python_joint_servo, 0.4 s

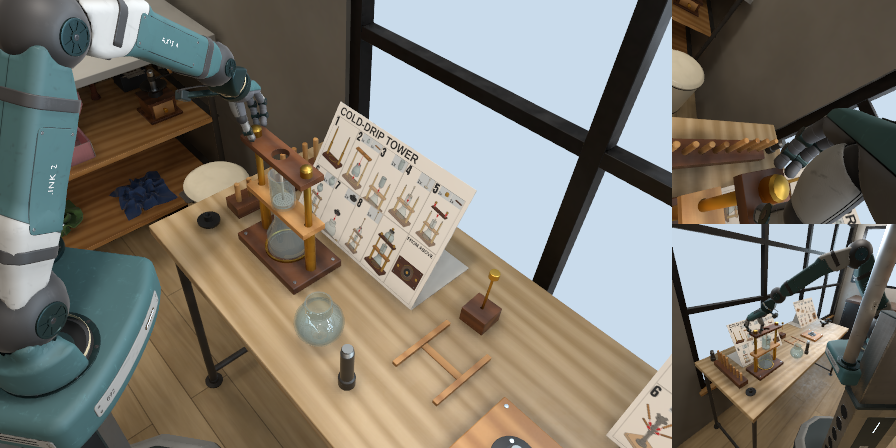R joints -76 26 102 13 -16, 196 585 310, 17 0 -99, 2 100 0, 39, tips 15 20 124, 21 74 126, 4 74 125. Torso joints 677. Base. Camera 529 -365 993, -12 71 -70, 99 17 0
arm.servo_j([-1.333, 0.456, 1.786, 0.233, -0.276])
arm.gripper.move(0.039)
arm.move_thumb(0.015, 0.020, 0.124)
arm.move_index(0.021, 0.074, 0.126)
arm.move_middle(0.004, 0.074, 0.125)
torso.move(0.677)
base.move(0.000, 0.000, 0.000)

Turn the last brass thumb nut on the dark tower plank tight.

arm.servo_j([-1.348, 0.445, 1.820, 0.172, -0.473])
arm.move_thumb(0.015, 0.019, 0.124)
arm.move_index(0.021, 0.073, 0.125)
